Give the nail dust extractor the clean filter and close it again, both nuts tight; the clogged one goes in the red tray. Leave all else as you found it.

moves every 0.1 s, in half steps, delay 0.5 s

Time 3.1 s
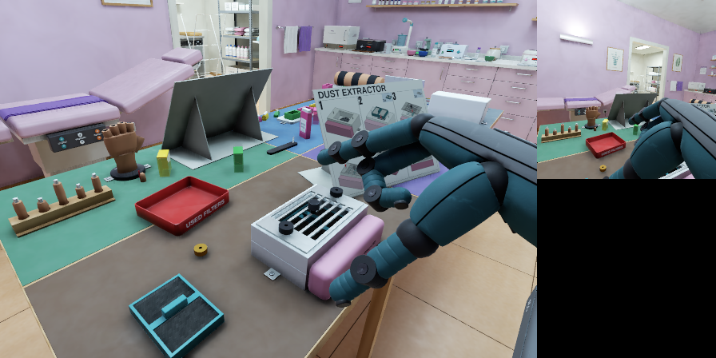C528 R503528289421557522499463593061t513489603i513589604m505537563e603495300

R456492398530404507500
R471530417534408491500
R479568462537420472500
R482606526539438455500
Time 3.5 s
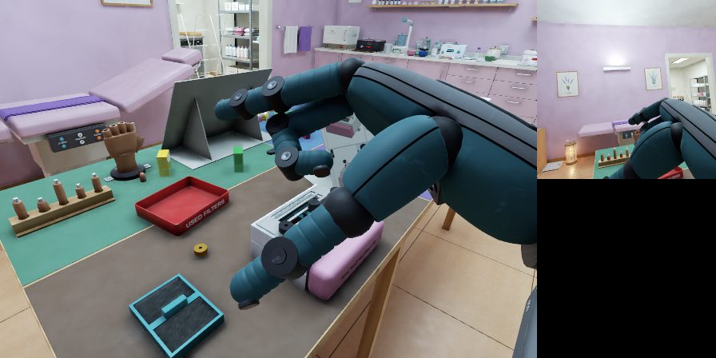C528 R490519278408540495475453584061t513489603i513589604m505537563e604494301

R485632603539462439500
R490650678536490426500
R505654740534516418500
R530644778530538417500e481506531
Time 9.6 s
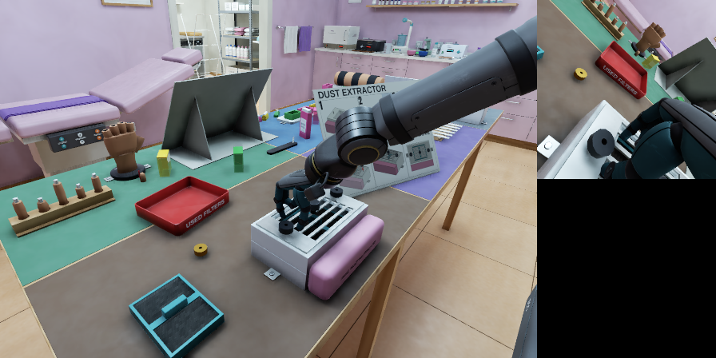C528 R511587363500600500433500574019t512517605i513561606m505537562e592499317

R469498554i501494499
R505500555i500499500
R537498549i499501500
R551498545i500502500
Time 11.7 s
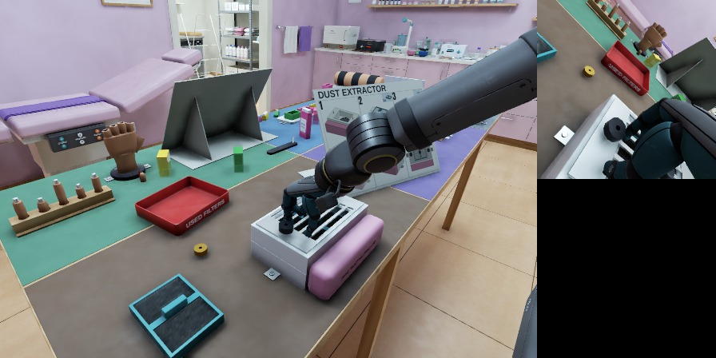C528 R510587359500600500434500575021t512518604i511567605m505537562e591499316

R544498550
R557498534i500501500
R566498499t490507500
R551500463t490513499
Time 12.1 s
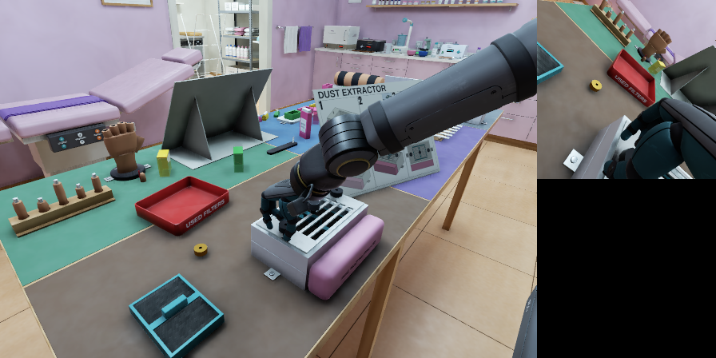C528 R500587360501600500433500574018t512518604i513559605m505537562e585503319

R514500444500500500500t498505500
R479500450t501501500
R458500455t502499500
R443500470
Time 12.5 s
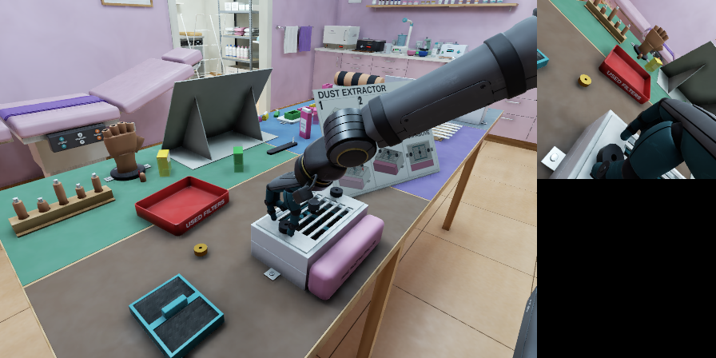C528 R507587366500600500433500574025t516511605i513561605m505537562e590501320

R436500505i502489500
R454500541i502488499
R488498557i500497500
R524498553
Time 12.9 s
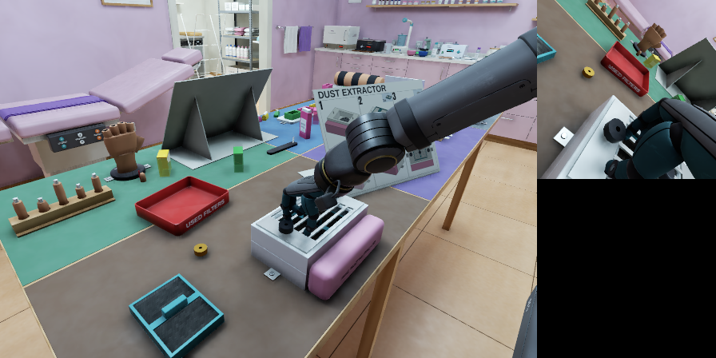C528 R510587359500600500434500575020t512519605i511567606m505537562e591499316

R545498548i500502500
R557500532t494502500
R569500498i500501500
R550500465t489512499
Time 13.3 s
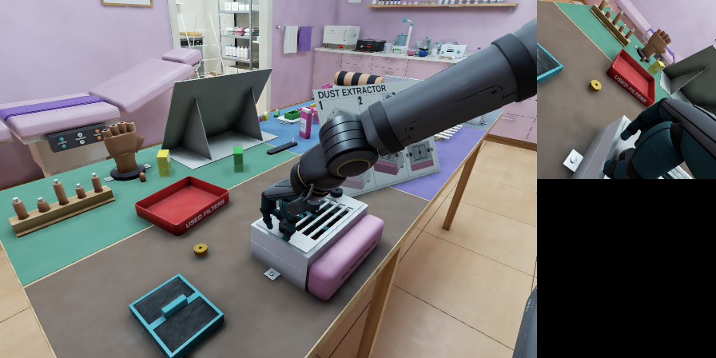C528 R500587360501600500433500575017t513519604i513559605m505537562e585503319

R513498446t497505499
R477498449t500501500
R458500455
R444500469
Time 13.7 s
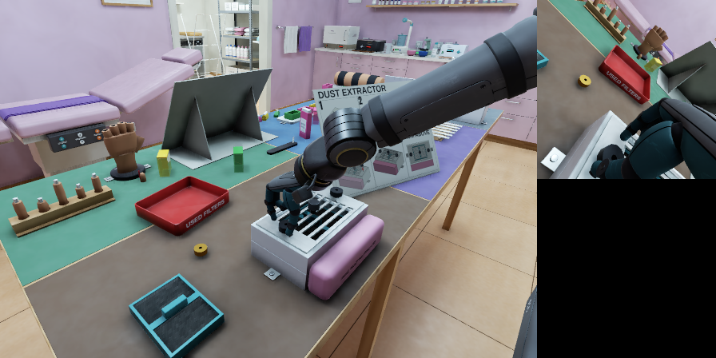C528 R507587365500600500433500575025t517511605i513560605m505537562e590501320

R438500506i503489499
R455500542i502488499
R490500558i500497500
R524500553i499501500
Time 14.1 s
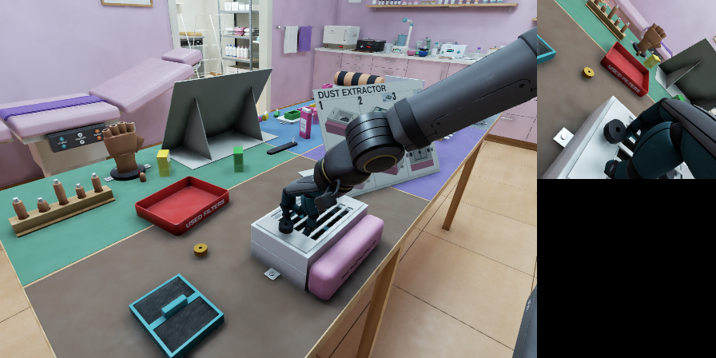C528 R510586359500600500434500575021t512519604i511567606m505537562e591499316

R542498549
R556498532
R566498499t490507499
R550500465t489513498
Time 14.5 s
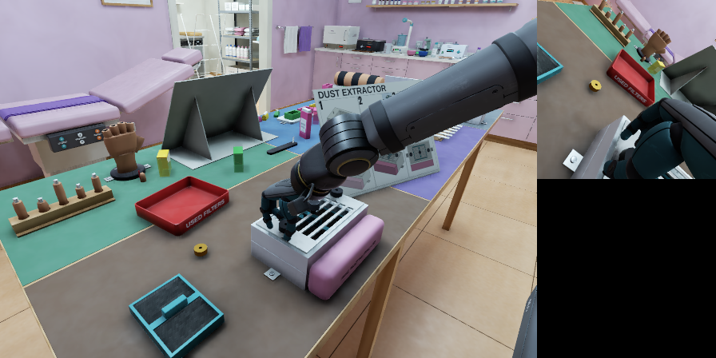C528 R501587361500600500433500575018t514517605i513558605m505537562e585503319

R513500446t497505499
R480500449t500501500
R459500454
R444500469t502499500
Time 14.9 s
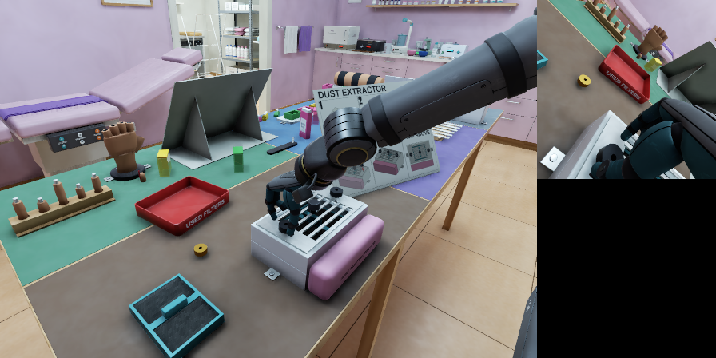C528 R507586365500600500433500575025t516511605i513560605m505537562e590501320

R436500505t501499500i503489500
R454498544i503488499
R490498558i501496500
R524500553i499500500
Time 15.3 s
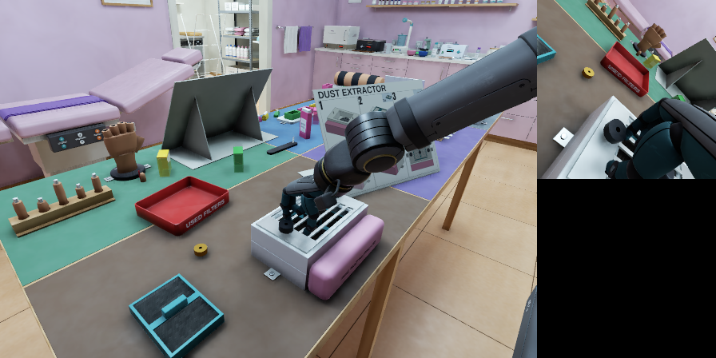C528 R510586359500600500434500575021t511519604i511568605m505537562e591499316

R543498547
R556500532t494503500
R566500499i500501500
R550500465t489513499
